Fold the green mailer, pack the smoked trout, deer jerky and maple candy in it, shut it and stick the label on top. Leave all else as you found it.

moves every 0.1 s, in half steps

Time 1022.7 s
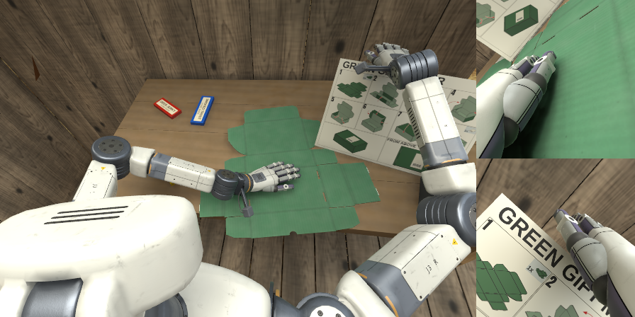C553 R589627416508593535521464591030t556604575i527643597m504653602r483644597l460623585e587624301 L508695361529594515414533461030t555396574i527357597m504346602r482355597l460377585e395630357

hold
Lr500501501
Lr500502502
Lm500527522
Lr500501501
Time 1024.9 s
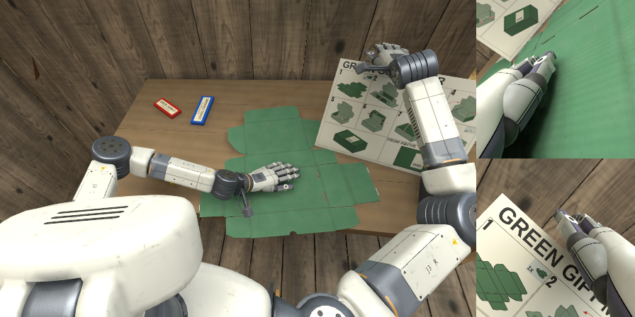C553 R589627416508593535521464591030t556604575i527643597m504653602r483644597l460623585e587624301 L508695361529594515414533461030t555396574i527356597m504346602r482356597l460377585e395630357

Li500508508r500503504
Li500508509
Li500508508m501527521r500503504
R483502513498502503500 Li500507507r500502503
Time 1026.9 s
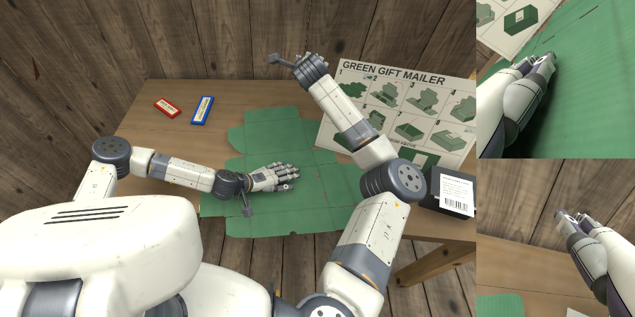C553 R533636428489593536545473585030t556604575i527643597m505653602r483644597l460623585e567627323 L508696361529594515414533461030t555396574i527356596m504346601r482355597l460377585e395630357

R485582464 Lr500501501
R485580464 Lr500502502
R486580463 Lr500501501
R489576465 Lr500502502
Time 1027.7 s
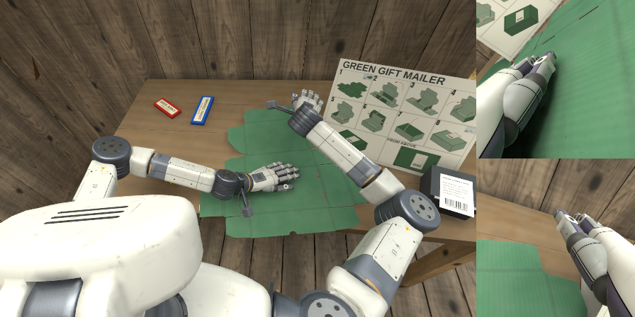C553 R531660413488593536545473585030t556604575i527643597m505653602r483644597l460623585e576642312 L508695362529594515414533461030t555396574i527356597m504347602r482355597l460377585e395630357

Li501505505m501528522
Lr500503503
hold
Li500505505r500502503
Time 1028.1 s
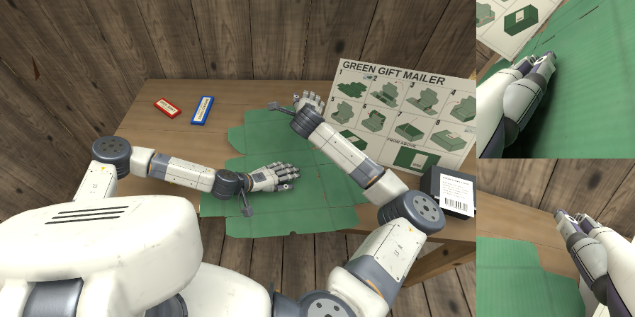C553 R532661413488593535545473585030t556604575i527643597m505653602r483644597l460623585e577641310 L508695362529594515414533461030t555396574i527356597m504346602r482356597l460377585e395630357

hold
Lm501527522r500503504
R502502504 Lr500502503
hold
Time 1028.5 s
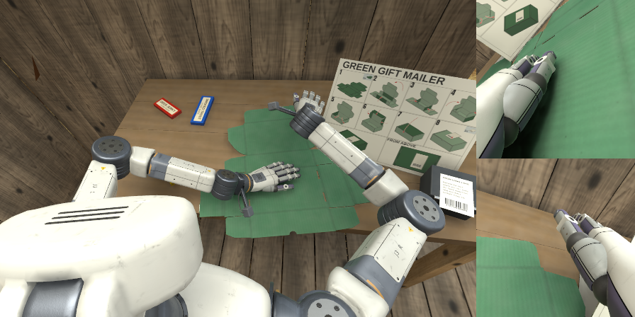C553 R532660413488593535545473585030t556604575i527643597m505653602r483644597l460623585e577641310 L508695362529594515414533461030t555396574i527356596m504346601r482355597l460377585e395630357

hold
hold
R501504503 Li500506506m501528522
R503504502
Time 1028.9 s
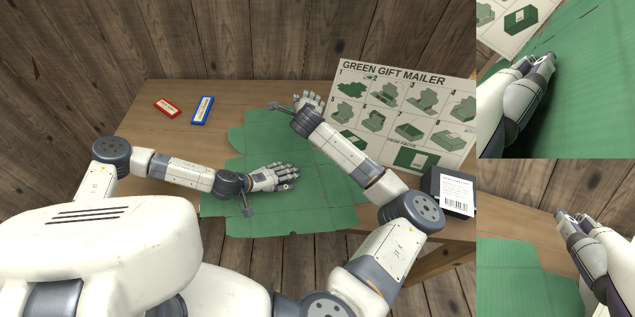C553 R532660413488593535545473585030t556604575i527643597m505653602r483644597l460623585e577641310 L508695362529594515414533461030t555396574i527357596m504346601r482355597l460377585e395630357

R507504500
R513504499 Li500506507
R513504499 Lr500502502
R513504499 Lm501528522
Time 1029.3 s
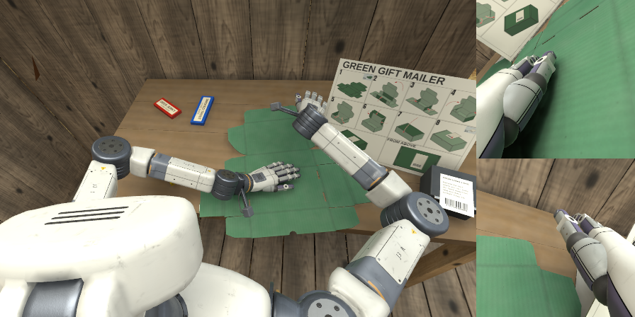C553 R533660412488593535545473585030t556604575i527643597m505653602r483644597l460623585e578641309 L508695362529594515414533461030t555396574i527356597m504346602r482355598l460377585e395630357

R513504499
R513504499
R515504498
R517504499l497500499
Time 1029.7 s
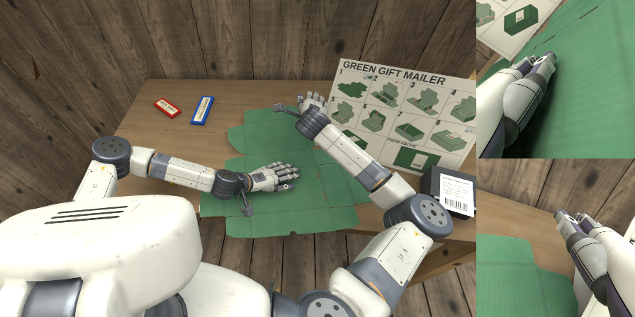C553 R535660411488593535544473586030t556604575i527643597m505653602r483644597l464622586e579641308 L508695362529594515414533461030t555396574i527356597m505346601r482355597l460377585e395630357

R518504497499502502500 Lm500529522
R521504497l496500499
R523504498l495500500
R523506498l492500500
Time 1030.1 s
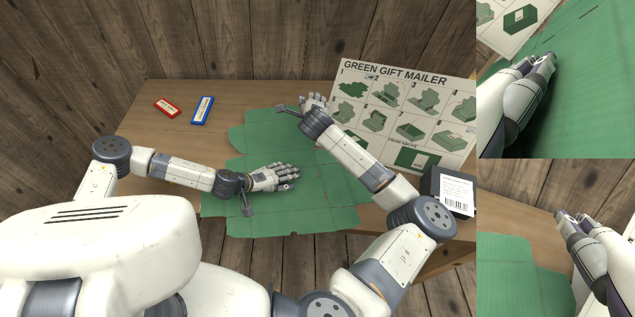C553 R536660410488593535543473586030t556604575i527643597m505653602r483644597l467621587e581641306 L508695361529595514413532462030t555396574i527356597m505346601r483355597l460377585e396630357

R502504504499502502500 L503502502500500500500
R500506507l489501498 Li499507507
Rl489502497 Li499503503m500526518r501500500
Rl492502497 Li500496496m499522515r500499499
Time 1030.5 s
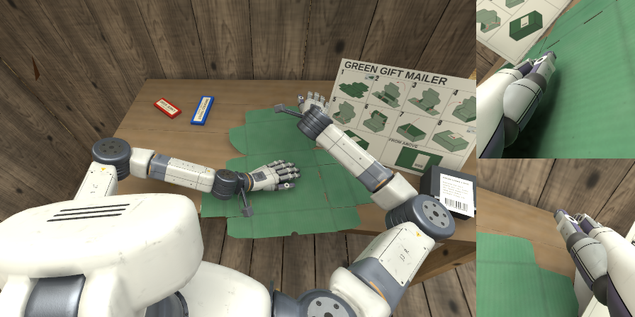C553 R536661410489593534542473587030t556604575i527643597m505653602r483644597l461623585e580641307 L509694362532593516414536463023t555396574i526362603m505354609r483357599l460377585e394632357

Rl493501498 Li500494494m499518513r500498498
Rl494499500 L496516500m499520514
Lm499519514
Rl496498501 Lm498518513
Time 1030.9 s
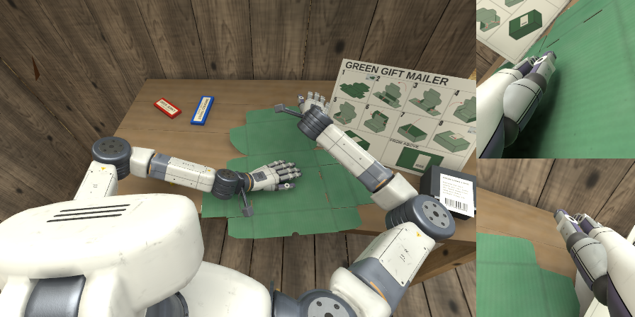C553 R536661410488593535542473586030t556604575i527643597m505653602r483644597l458623585e580641307 L509694362532593516414535463026t555396574i527357597m506353609r483355597l460377585e395631357

hold
Rl497500499 Lm497517513
Rl497502497 Lm497516512
Lm497515511
Rl498501498 Lm496514511
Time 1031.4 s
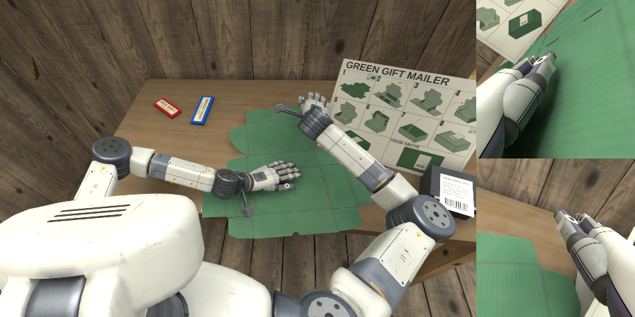C553 R536661410488593534543473586030t556604575i527643597m505653602r483644597l458624584e580641307 L509694362531594516414535463027t555396574i526357597m506352608r483355597l460377585e395631357

Lm496512510
Rl499500499 Lm496511510
Lm496511509
R504500500l499500500
